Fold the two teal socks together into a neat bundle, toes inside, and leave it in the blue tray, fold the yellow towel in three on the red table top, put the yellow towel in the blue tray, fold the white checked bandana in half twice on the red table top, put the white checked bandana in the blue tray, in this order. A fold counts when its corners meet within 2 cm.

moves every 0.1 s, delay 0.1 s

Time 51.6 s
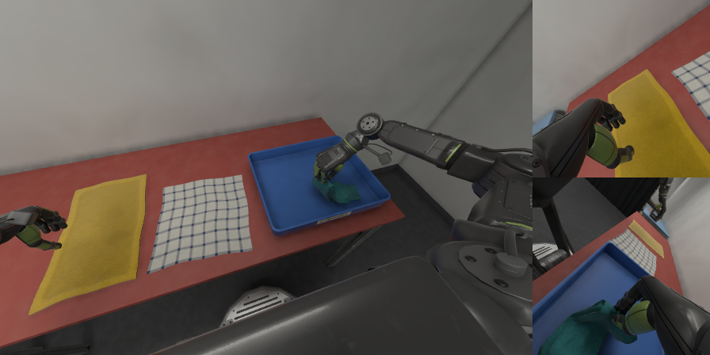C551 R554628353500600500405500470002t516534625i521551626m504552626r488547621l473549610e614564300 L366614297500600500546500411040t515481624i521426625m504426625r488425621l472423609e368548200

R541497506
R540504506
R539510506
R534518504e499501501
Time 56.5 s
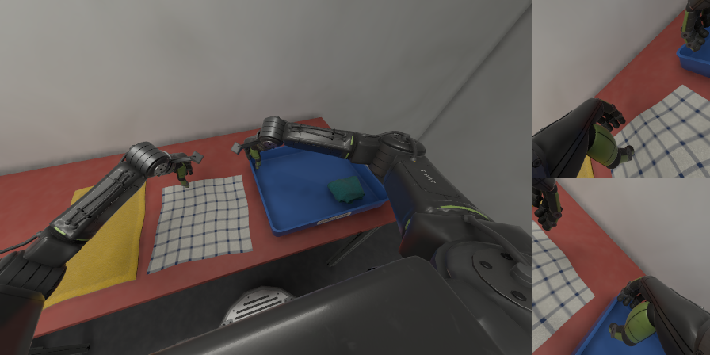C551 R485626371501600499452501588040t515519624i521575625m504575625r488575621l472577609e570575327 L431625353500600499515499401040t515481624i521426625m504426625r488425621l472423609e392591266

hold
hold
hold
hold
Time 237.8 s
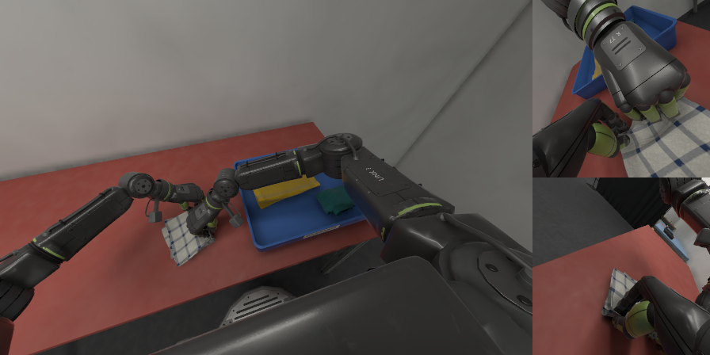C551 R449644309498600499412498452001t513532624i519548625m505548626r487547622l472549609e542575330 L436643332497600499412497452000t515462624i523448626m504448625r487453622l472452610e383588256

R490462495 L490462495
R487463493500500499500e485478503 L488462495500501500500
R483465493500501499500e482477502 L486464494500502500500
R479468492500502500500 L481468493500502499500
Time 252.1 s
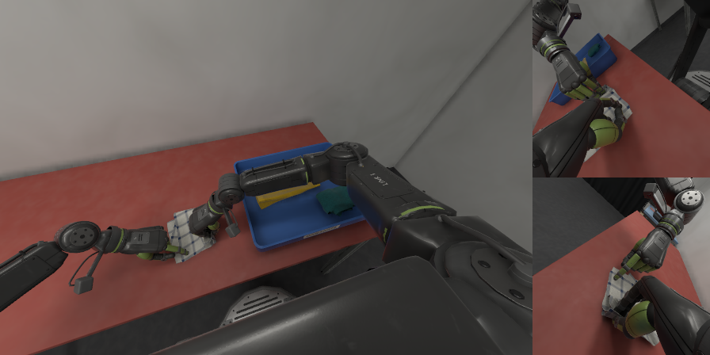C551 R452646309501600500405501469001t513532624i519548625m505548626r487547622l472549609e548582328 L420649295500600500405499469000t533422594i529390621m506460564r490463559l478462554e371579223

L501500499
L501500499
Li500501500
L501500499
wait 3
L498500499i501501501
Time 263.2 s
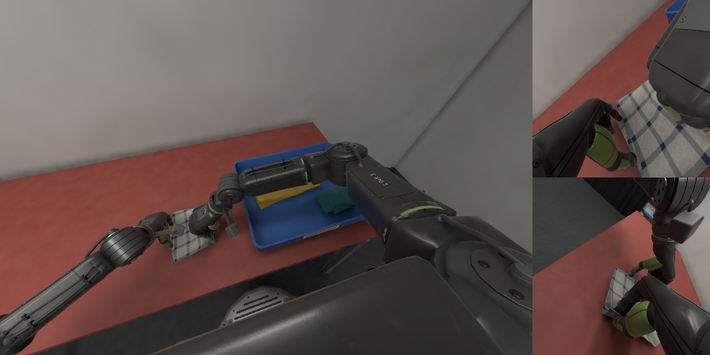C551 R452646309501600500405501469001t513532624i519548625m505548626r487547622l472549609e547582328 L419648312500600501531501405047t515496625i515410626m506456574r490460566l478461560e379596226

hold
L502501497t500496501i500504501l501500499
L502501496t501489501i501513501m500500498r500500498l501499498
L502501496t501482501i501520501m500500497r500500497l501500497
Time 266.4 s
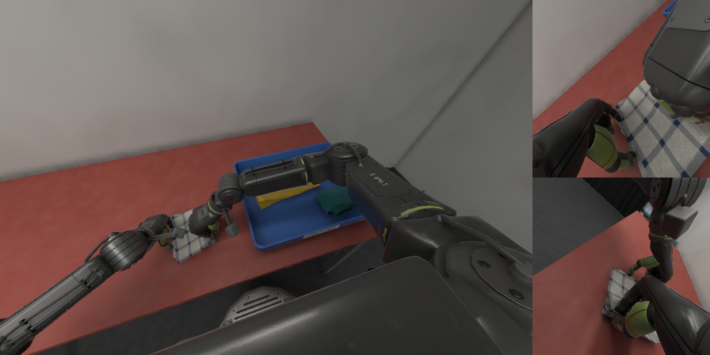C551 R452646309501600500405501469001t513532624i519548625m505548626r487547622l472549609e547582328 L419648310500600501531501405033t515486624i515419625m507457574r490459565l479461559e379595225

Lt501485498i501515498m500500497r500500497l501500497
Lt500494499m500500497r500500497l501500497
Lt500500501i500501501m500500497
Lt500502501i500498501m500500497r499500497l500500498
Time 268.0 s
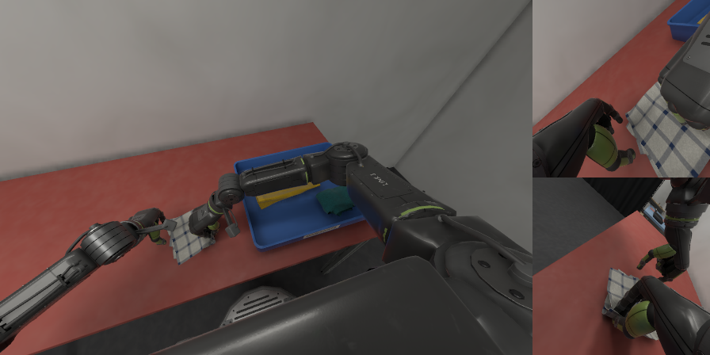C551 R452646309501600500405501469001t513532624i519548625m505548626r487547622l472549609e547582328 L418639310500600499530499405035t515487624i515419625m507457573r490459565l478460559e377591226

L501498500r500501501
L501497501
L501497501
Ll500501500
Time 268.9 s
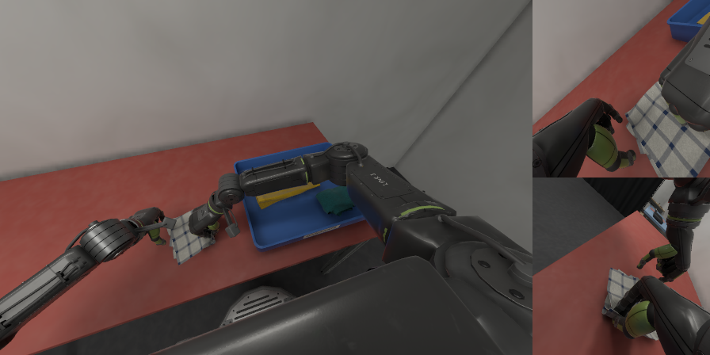C551 R452646309501600500405501469001t513532624i519548625m505548626r487547622l472549609e547582328 L418639310502600494530494405035t515488624i515419625m507456574r490460566l479461559e377591228

L502503497490499497500
L502505497490499497500
L502508497491500498500
L502512498494500499500
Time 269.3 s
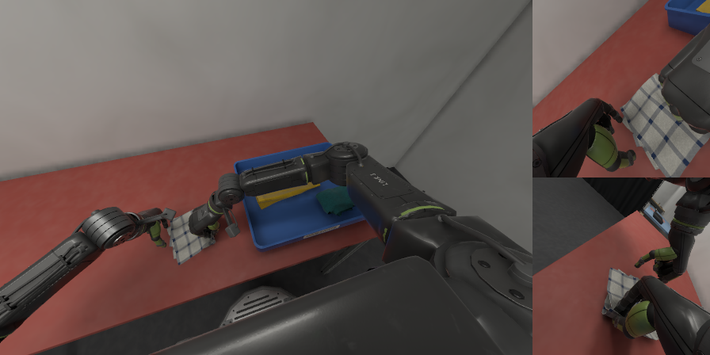C551 R452646309501600500405501469001t513532624i519548625m505548626r487547622l472549609e547582328 L419642308506598480530479407035t515488624i515419625m507456574r490460566l479461559e378592231

L502514499497500499500
L502509499
hold
hold
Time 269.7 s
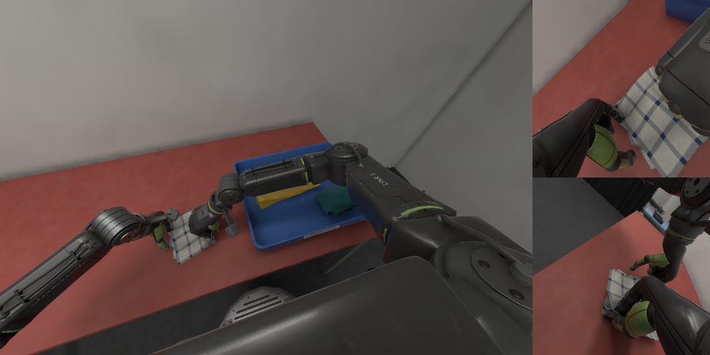C551 R452646309501600500405501469001t513532624i519548625m505548626r487547622l472549609e547582328 L419646308507597477530476408035t515488624i515419625m507456574r490460566l479461559e379594232

L501499500
L501500499
L501500499
L501500499
L501501499
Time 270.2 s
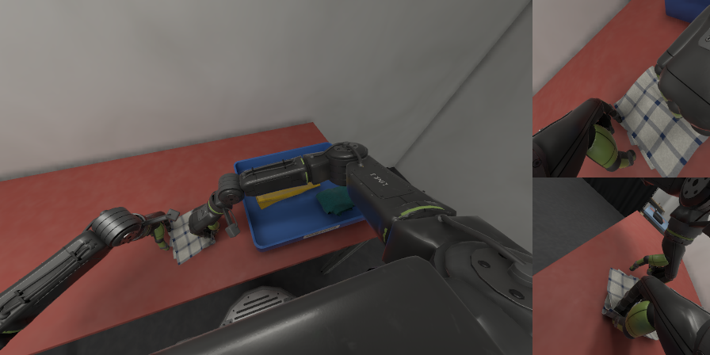C551 R452646309501600500405501469001t513532624i519548625m505548626r487547622l472549609e547582328 L419646308507597477530476408035t515488624i515419625m507456574r490460566l479461559e379594232

hold
hold
Li500499500
Li499498500
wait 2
L501501500
L500501502
L499501504
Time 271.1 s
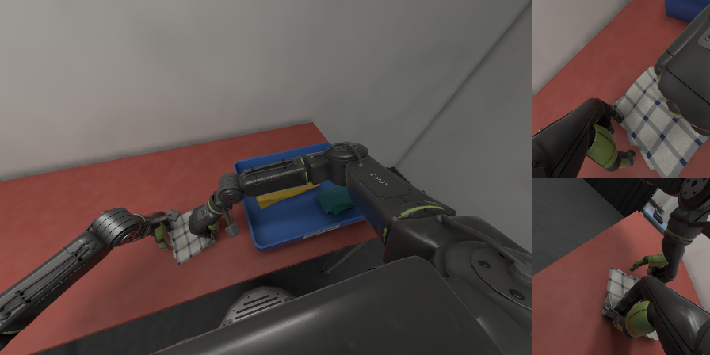C551 R452646309501600500405501469001t513532624i519548625m505548626r487547622l472549609e547582328 L419646308507597478530477408035t515488624i515420625m507456574r490460566l479461559e379594232

L498501506i500496500
L499501506
L499501505
L499501505i501495501
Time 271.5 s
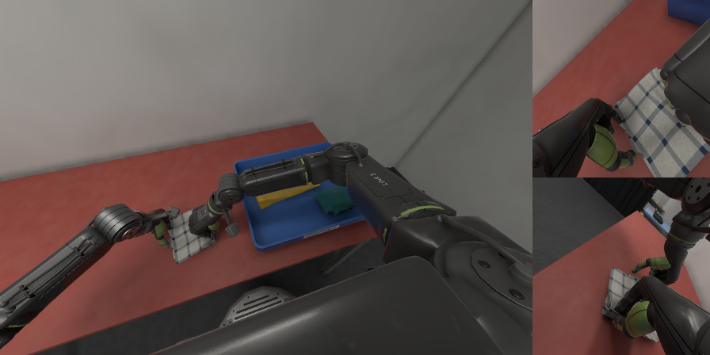C551 R452646309501600500405501469001t513532624i519548625m505548626r487547622l472549609e547582328 L418646311507597478530477407035t515488624i515420625m507456574r490460566l479461559e379595234

L499501505i501494501
L499501505
L499502505i500494500
L498502505
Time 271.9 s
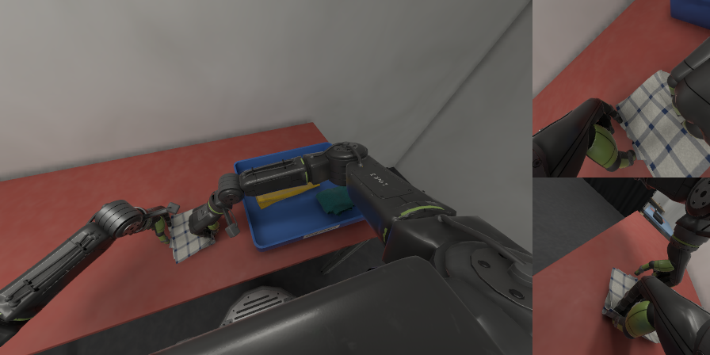C551 R452646309501600500405501469001t513532624i519548625m505548626r487547622l472549609e547582328 L417646314507597478530477407035t515488624i516420626m507456574r490460566l479461559e380595236

L498501505
L499501504i500493500
Li499494500
Li499494500
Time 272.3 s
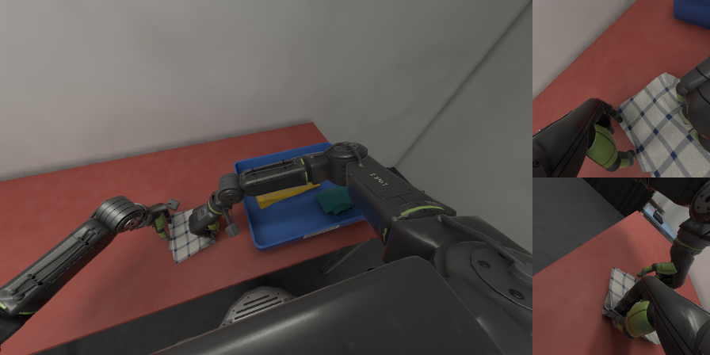C551 R452646309501600500405501469001t513532624i519548625m505548626r487547622l472549609e547582328 L416646316507597478530477407036t515488624i515418625m507456574r490460566l479461559e380595237

hold
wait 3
L500502498501499501500
L501503497504498502500i500496500
L502503497506498503500
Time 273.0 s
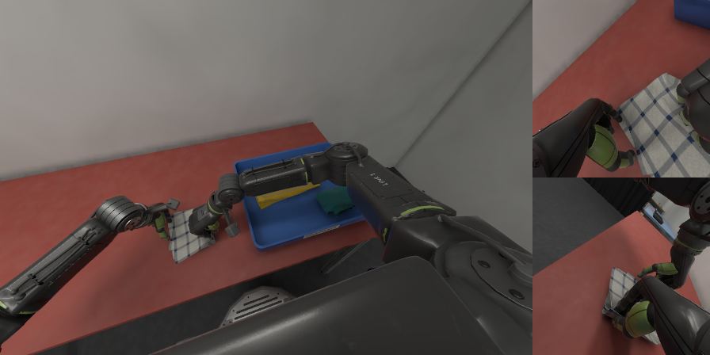C551 R452646309501600500405501469001t513532624i519548625m505548626r487547622l472549609e547582328 L416646316507598480531479407036t515488624i515417625m507456574r490460566l479461559e380595235

L502503497507498503500
L502503497507498503500i500497500
L502503497507498503500i500498500
L502502498507498503500
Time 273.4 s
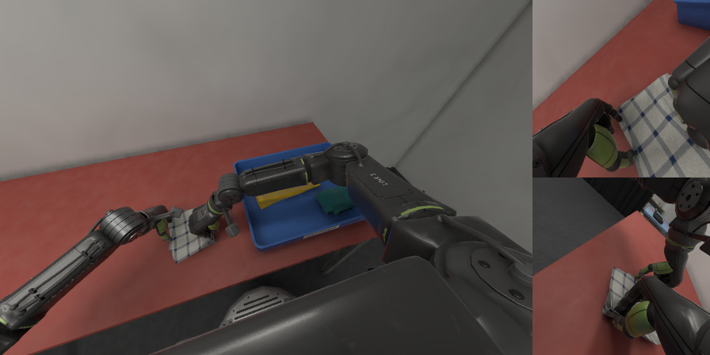C551 R452646309501600500405501469001t513532624i519548625m505548626r487547622l472549609e547582328 L417647315503600491534491406037t515488624i515416625m507456574r490460566l479461559e380597231

L502502498507497503500i500499500
L502502498505498502500
Li500501500
hold
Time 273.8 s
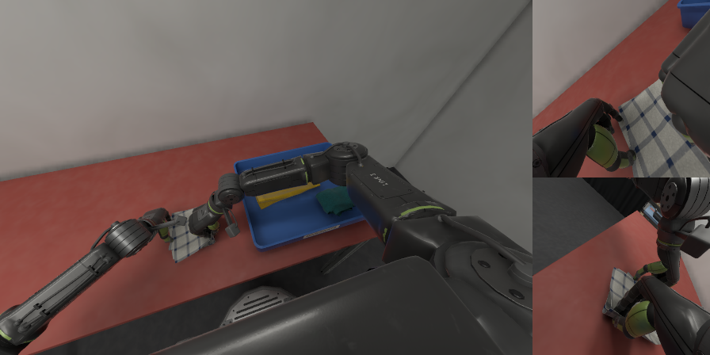C551 R452646309501600500405501469001t513532624i519548625m505548626r487547622l472549609e547582328 L417648315499600500537500407037t515488624i515415625m507456574r490460566l479461559e381598229

L501501499500500500500i500502500
hold
L501501499i500503500
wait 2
Li501503500
hold
Lt499510500
hold
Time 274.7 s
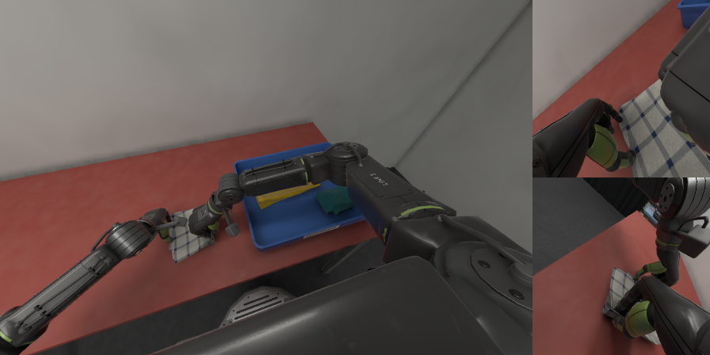C551 R452646309501600500405501469001t513532624i519548625m505548626r487547622l472549609e547582328 L417648315499600500537501407036t515489624i515418625m507456574r490460566l479461559e381598229

Lt499509500
Lt499507500
hold
hold
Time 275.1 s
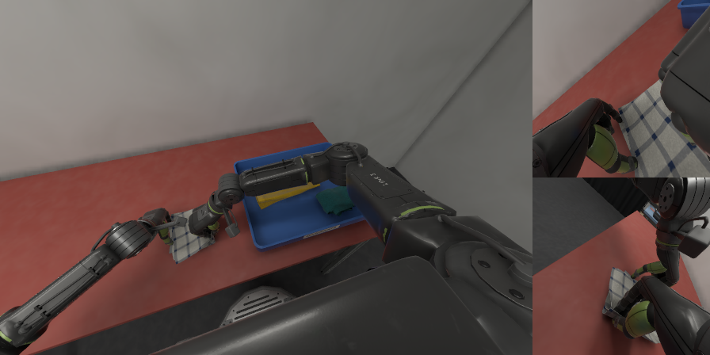C551 R452646309501600500405501469001t513532624i519548625m505548626r487547622l472549609e547582328 L417648315499600501537501407047t514500624i515419625m507456574r490460566l479461559e381598229

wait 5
L501502499
L501502499500500500500
hold
hold
hold
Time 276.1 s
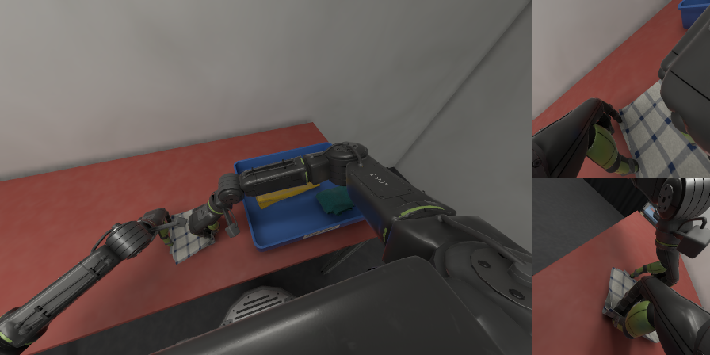C551 R452646309501600500405501469001t513532624i519548625m505548626r487547622l472549609e547582328 L417648315499600501537501407049t514502624i515419625m507456574r490460566l479461559e381598229

hold
L501502498
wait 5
L501502498500500500500
hold
hold
L501502499
hold
hold
Lt499501501
Lt499504500
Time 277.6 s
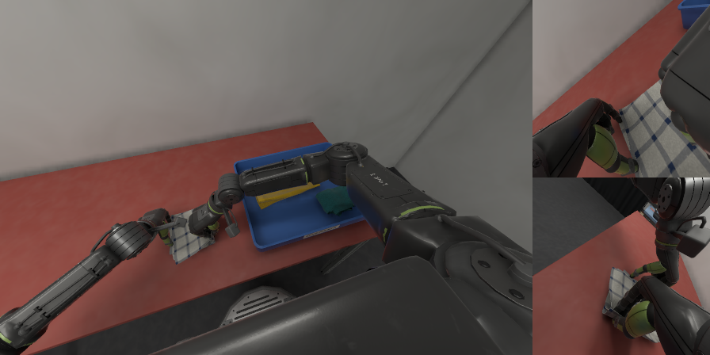C551 R452646309501600500405501469001t513532624i519548625m505548626r487547622l472549609e547582328 L417648315499600502537502407049t513502624i515419625m507456574r490460566l479461559e381598228

Lt499506499
Lt499510497
Lt499509498
hold
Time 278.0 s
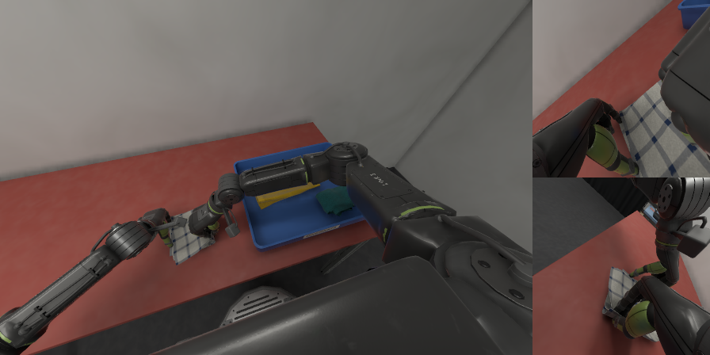C551 R452646309501600500405501469001t513532624i519548625m505548626r487547622l472549609e547582328 L417648315499600502537502407055t512509623i515420625m507456574r490460566l479461559e381598228

hold
Lt500501500
hold
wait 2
L501502498
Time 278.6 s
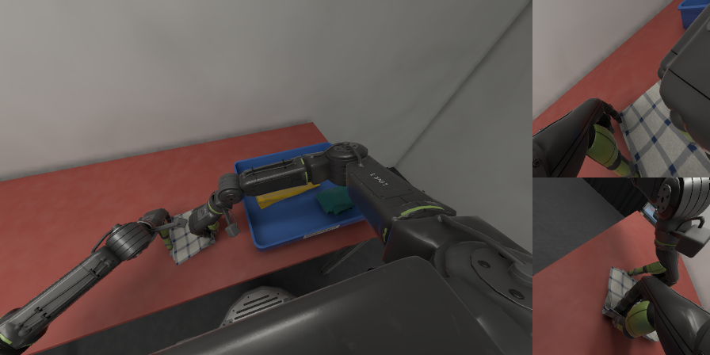C551 R452646309501600500405501469001t513532624i519548625m505548626r487547622l472549609e547582328 L417648315499600502537502407060t512513622i515420625m507456574r490460566l479461559e381598228

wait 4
L501503499
L501502499500500500500
hold
hold
hold
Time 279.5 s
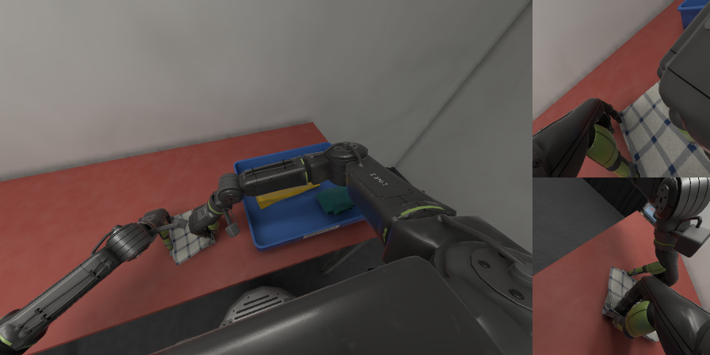C551 R452646309501600500405501469001t513532624i519548625m505548626r487547622l472549609e547582328 L417649315499600503537503407060t512513622i515420625m507456574r490460566l479461559e381598228

hold
Li503491500
hold
Li503491500
L501502499i504493500
hold
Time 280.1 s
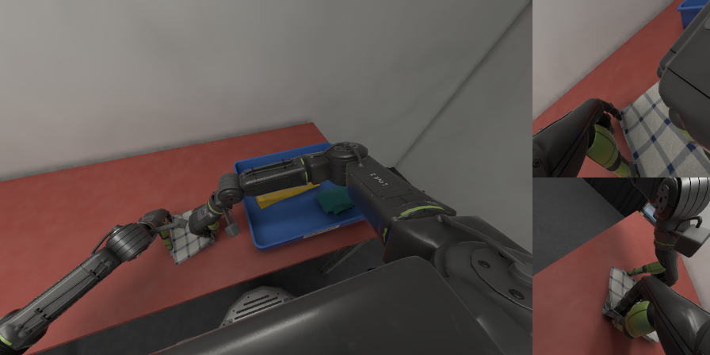C551 R452646309501600500405501469001t513532624i519548625m505548626r487547622l472549609e547582328 L417649315499600503537503407063t512513622i518413625m507456574r490460566l479461559e381598228

hold
Li501497500
Li500497500
hold
Li500497500
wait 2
L501501498501500501500i501497500
L501499498504500503500
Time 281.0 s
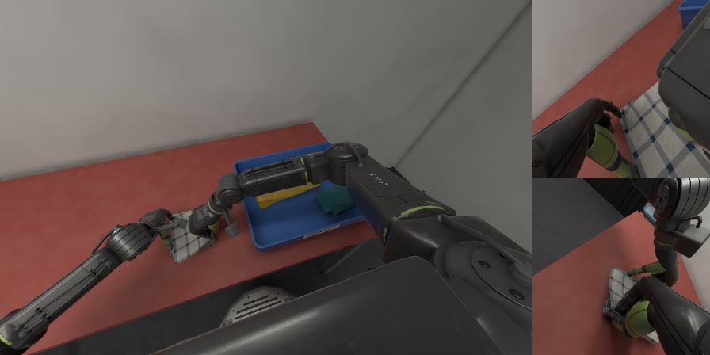C551 R452646309501600500405501469001t513532624i519548625m505548626r487547622l472549609e547582328 L417649315499600503537503407065t511513622i521409625m507456574r490460566l479461559e381598228

L501498498506500503500i500497500
L502498497507500503500i500498500
L502498497508500504500i500498500
L502499497508500504500
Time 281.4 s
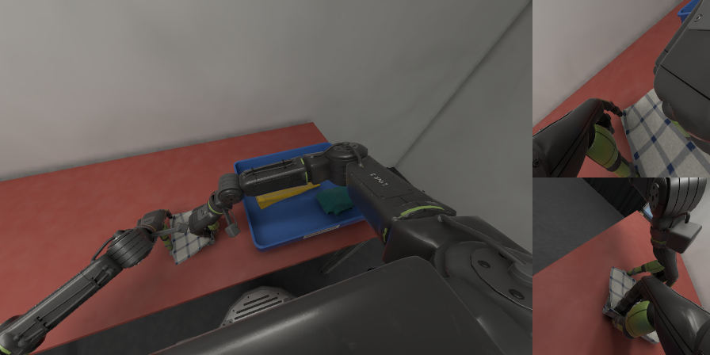C551 R452646309501600500405501469001t513532624i519548625m505548626r487547622l472549609e547582328 L417647315495599511537512408068t511514622i521405625m507456574r490460566l479461559e381599224

L502500498507502503500
L503501498505505502500
L504502499504507502500
L504502499504508501500
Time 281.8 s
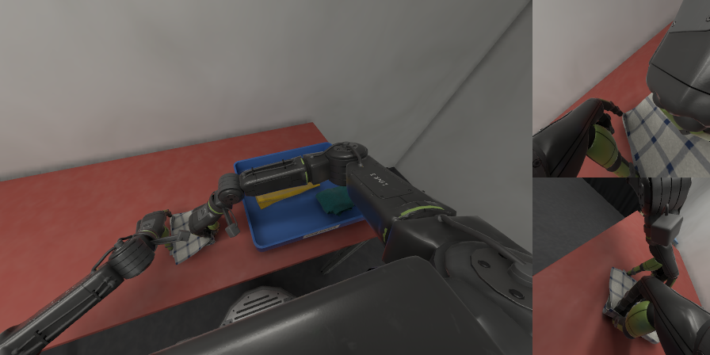C551 R452646309501600500405501469001t513532624i519548625m505548626r487547622l472549609e547582328 L418646315493598520532521408068t511514622i521405625m507456574r490460566l479461559e381598222

L504501498504508501500
L505501498504508501500
L504501499504506501500
L502502499
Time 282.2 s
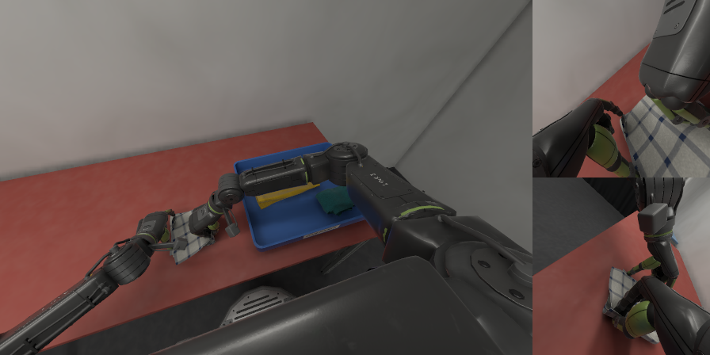C551 R452646309501600500405501469001t513532624i519548625m505548626r487547622l472549609e547582328 L420646315494597524521525406068t511514622i521405625m507456574r490460566l479461559e379596220

hold
hold
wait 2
Li500509501
Li501509501
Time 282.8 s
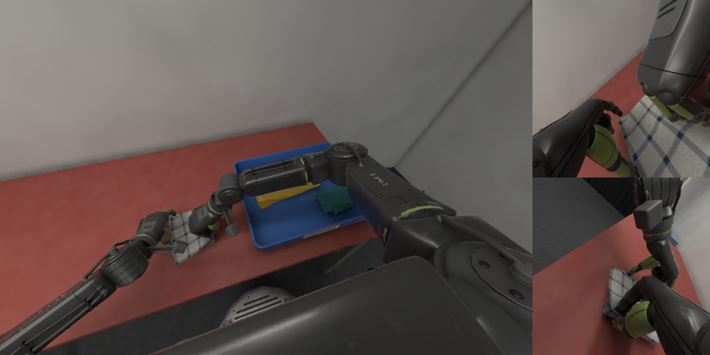C551 R452646309501600500405501469001t513532624i519548625m505548626r487547622l472549609e547582328 L420645315494597525520526406068t511514622i521405625m507456574r490460566l479461559e379596220

Li501509501
Li500509500
Li500509500
Li500509499
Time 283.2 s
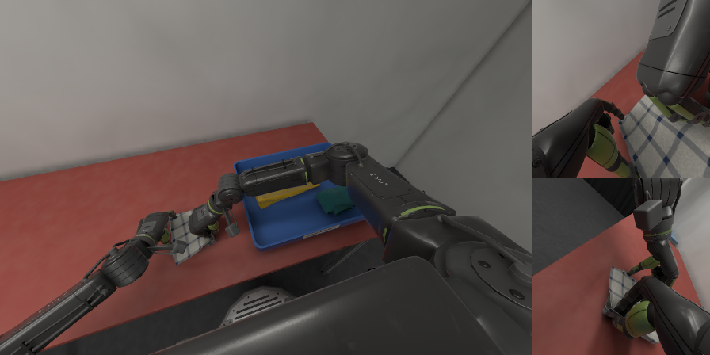C551 R452646309501600500405501469001t513532624i519548625m505548626r487547622l472549609e547582328 L420645315494597525520526406061t511514622i522418626m507456574r490460566l479461559e379596220

Li500508499
Li499507500
Li499505500
Li499505500
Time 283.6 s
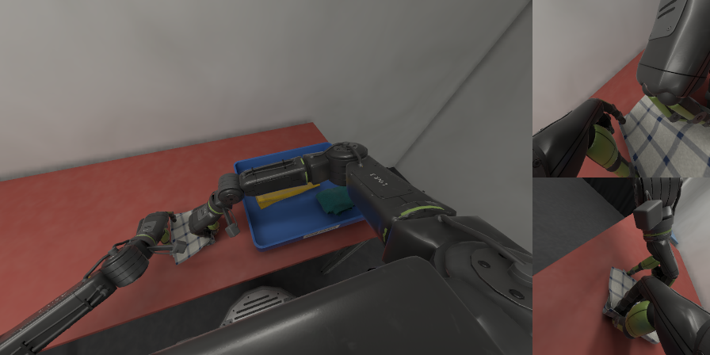C551 R452646309501600500405501469001t513532624i519548625m505548626r487547622l472549609e547582328 L420645315494597525520526406057t511514622i521428626m507456574r490460566l479461559e379596220

Li500506499
hold
Li500502500
L500504500498500500500
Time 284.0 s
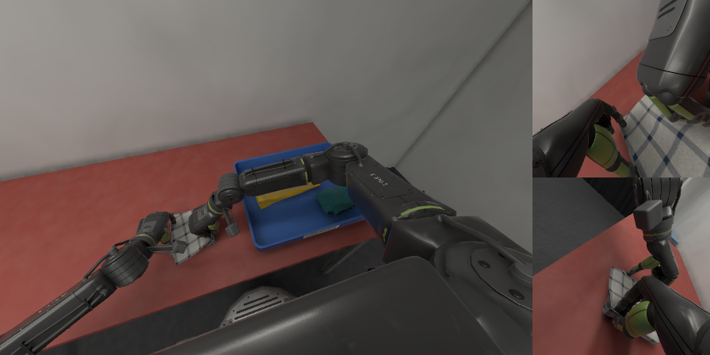C551 R452646309501600500405501469001t513532624i519548625m505548626r487547622l472549609e547582328 L420645315494597525520526406053t511514622i521434625m507456574r490460566l479461559e379596220

L500504501495500500500
L500504501494500499500
L500504501494500499500
L501503500494500499500
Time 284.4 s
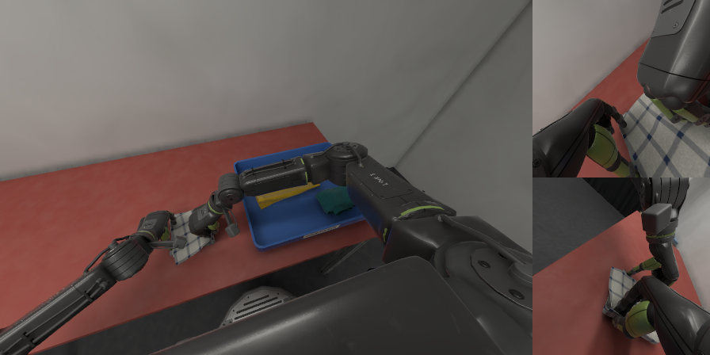C551 R452646309501600500405501469001t513532624i519548625m505548626r487547622l472549609e547582328 L420647315496598517520518404053t512513622i521434625m507456574r490460566l479461559e379595223

L501503500494500499500
L501503501494500499500
L500502501494500499500
L501501500
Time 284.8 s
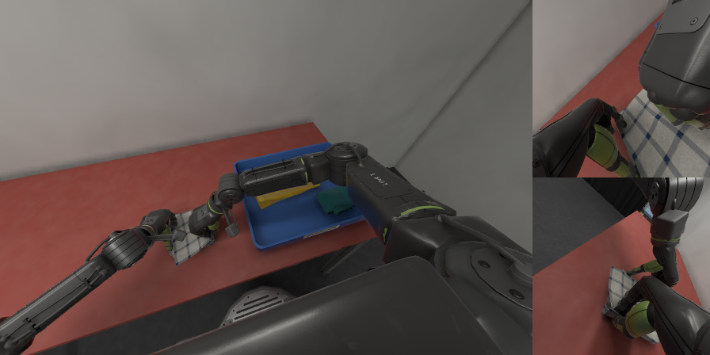C551 R452646309501600500405501469001t513532624i519548625m505548626r487547622l472549609e547582328 L420648316498600507521507402053t511513622i521434625m507456574r490460566l479461559e379595227

L501501499
L501501499500500500500
hold
hold
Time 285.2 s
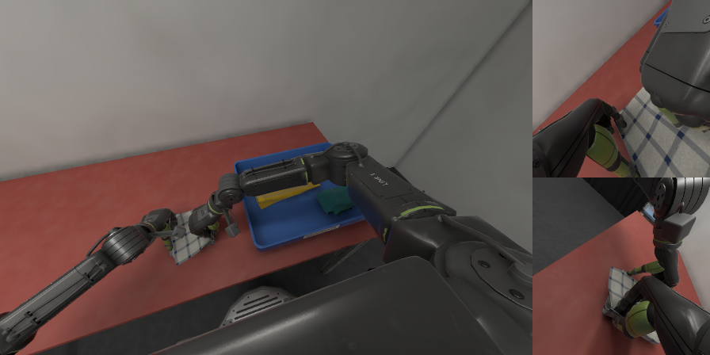C551 R452646309501600500405501469001t513532624i519548625m505548626r487547622l472549609e547582328 L420648316498600506521506402053t512513622i521434625m507456574r490460566l479461559e379595227

hold
L501502499
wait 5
L501502498500500500500
hold
hold
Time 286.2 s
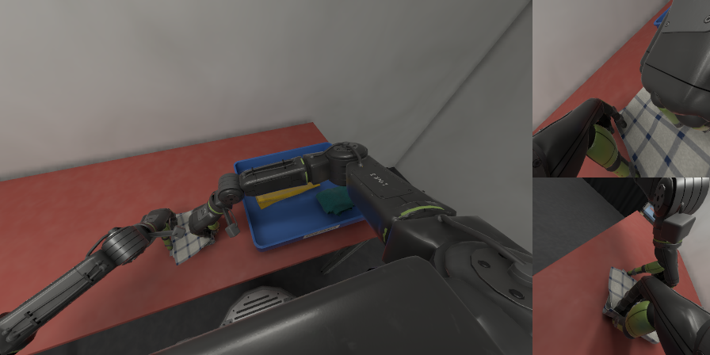C551 R452646309501600500405501469001t513532624i519548625m505548626r487547622l472549609e547582328 L420648316499600506521506402053t512513622i521434625m507456574r490460566l479461559e379595227

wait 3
Li500495500
Li500491501
hold
Li500491501
Li500491501
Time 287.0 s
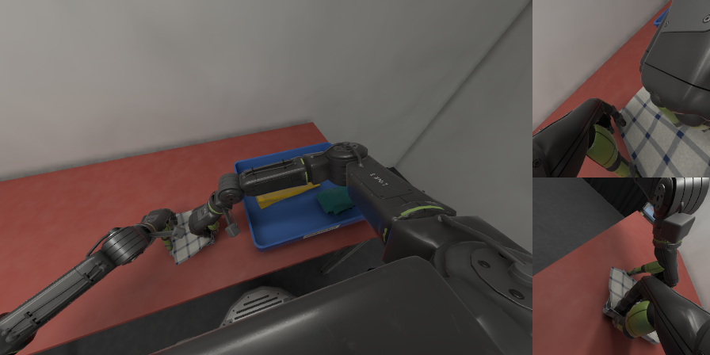C551 R452646309501600500405501469001t513532624i519548625m505548626r487547622l472549609e547582328 L420648316499600506520506402055t511513622i521430625m507456574r490460566l479461559e379595227

Li500491501
Li500491501
Li500491501
Li500491501
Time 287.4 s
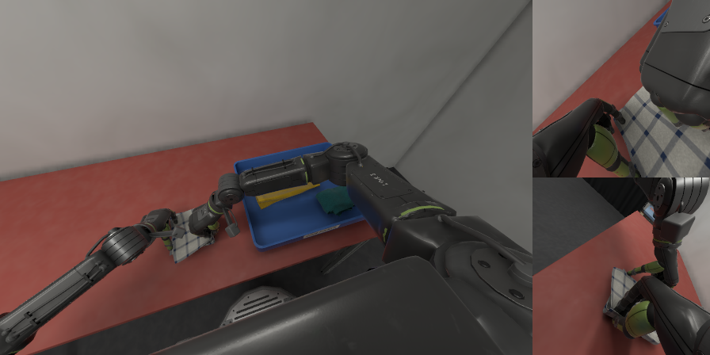C551 R452646309501600500405501469001t513532624i519548625m505548626r487547622l472549609e547582328 L420648316499600506520506402058t511513622i521423626m507456574r490460566l479461559e379595227

Li500491500
Li500491500
hold
Li500492500
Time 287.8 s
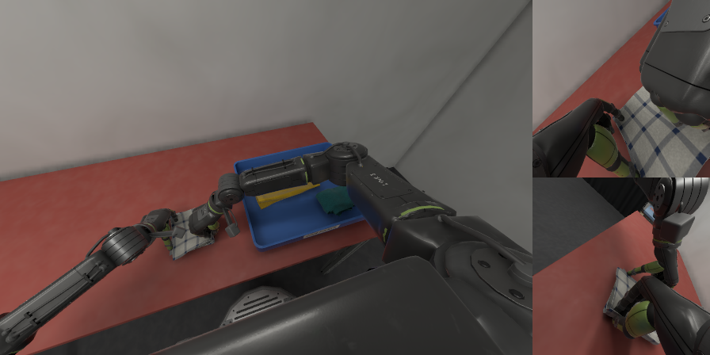C551 R452646309501600500405501469001t513532624i519548625m505548626r487547622l472549609e547582328 L420648316499600506520506402062t511513622i521415626m507456574r490460566l479461559e379595227

Li501493499
hold
Li500495499
hold
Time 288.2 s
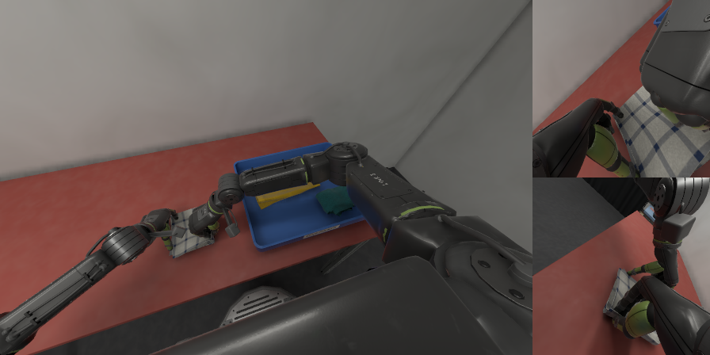C551 R452646309501600500405501469001t513532624i519548625m505548626r487547622l472549609e547582328 L420648316499600505521505402066t512513622i521409626m507456574r490460566l479461559e379595227

hold
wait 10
L501500499503500501500
L502498498506501501500
L502498497508501501500i500499500
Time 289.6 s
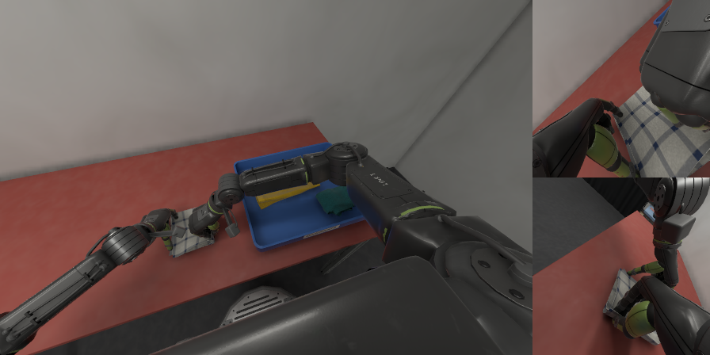C551 R452646309501600500405501469001t513532624i519548625m505548626r487547622l472549609e547582328 L420648316498600507520507402067t511514622i521407625m507456574r490460566l479461559e379595225

L501498497509500502500
L501499497507500502500i500499500
L503502497504500501500i500499500
L504502496
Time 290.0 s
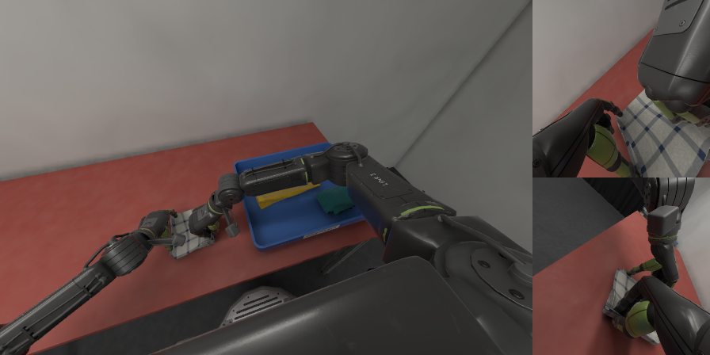C551 R452646309501600500405501469001t513532624i519548625m505548626r487547622l472549609e547582328 L420647315496599516520517403067t511513622i521406625m507456574r490460566l479461559e379596222

L500499500500500500500i500499500
Li500499500
hold
Li500499500
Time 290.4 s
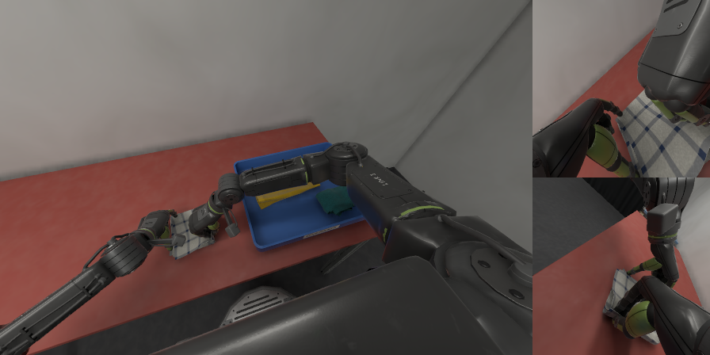C551 R452646309501600500405501469001t513532624i519548625m505548626r487547622l472549609e547582328 L420647315497599516520516403068t511514622i521405625m507456574r490460566l479461559e379595222

Li500499500
Li500499500
L501495499500500500500i500499500
L500491499499500500500i500499500
L500489500499500500500i500499500
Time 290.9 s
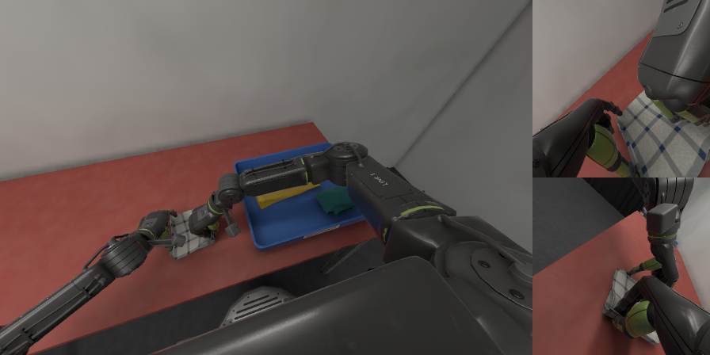C551 R452646309501600500405501469001t513532624i519548625m505548626r487547622l472549609e547582328 L420646315497599516520516403068t511513622i521403625m507456574r490460566l479461559e378595223

L500489498498499500500i500499500
L501489492496497499500i500499500
L502489486495495498500i500499500
L503489483494495498500i500499500
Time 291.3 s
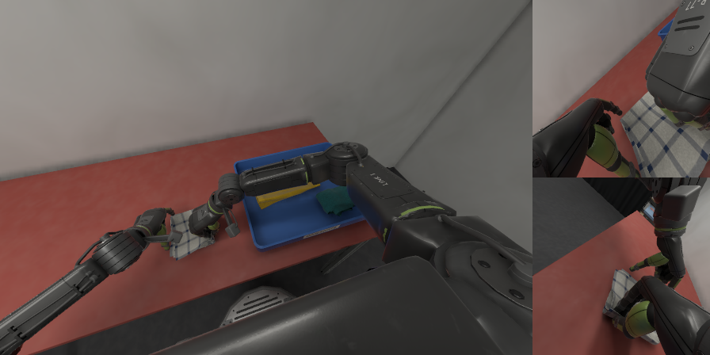C551 R452646309501600500405501469001t513532624i519548625m505548626r487547622l472549609e547582328 L420641313498599511523511403069t512513622i521402625m507456574r490460566l479461559e377593223

L502489483493495499500i500499500
L502490486494496499500i500499500
L502493489495497499500
L502496494
